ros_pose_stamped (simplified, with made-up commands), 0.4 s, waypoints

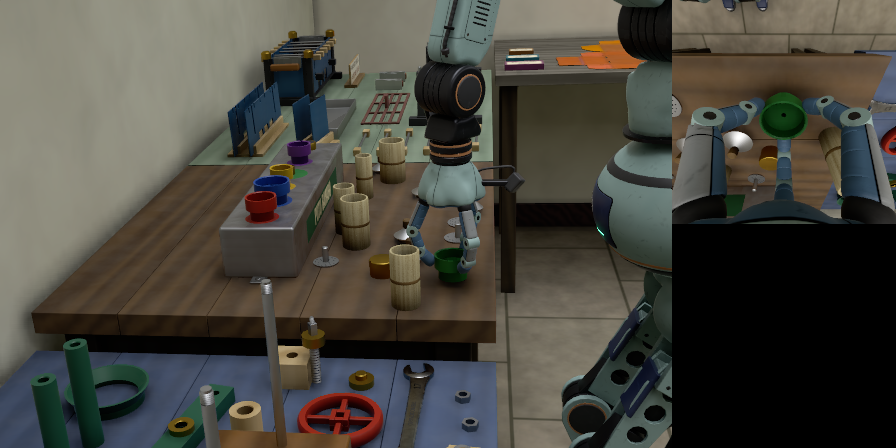R 308 232 840, 0 0 -100, 50 87 0, 48, tips 0 -33 146, 28 16 146, -28 16 146. Base. Camera 252 1434 1352, 17 -92 -35, -98 -16 -6
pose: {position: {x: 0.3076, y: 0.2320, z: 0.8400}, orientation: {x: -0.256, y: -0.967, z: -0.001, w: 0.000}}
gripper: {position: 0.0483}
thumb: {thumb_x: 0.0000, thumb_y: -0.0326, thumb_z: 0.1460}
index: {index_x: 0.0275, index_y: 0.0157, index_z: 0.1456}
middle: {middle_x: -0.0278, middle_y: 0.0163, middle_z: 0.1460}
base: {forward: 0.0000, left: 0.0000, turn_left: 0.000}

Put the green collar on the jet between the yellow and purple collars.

pose: {position: {x: 0.3471, y: 0.1962, z: 0.8978}, orientation: {x: -0.256, y: -0.967, z: -0.002, w: 0.000}}
gripper: {position: 0.0334}
thumb: {thumb_x: 0.0000, thumb_y: -0.0202, thumb_z: 0.1423}
index: {index_x: 0.0120, index_y: 0.0069, index_z: 0.1395}
middle: {middle_x: -0.0116, middle_y: 0.0069, middle_z: 0.1397}
base: {forward: -0.0001, left: 0.0000, turn_left: 0.000}
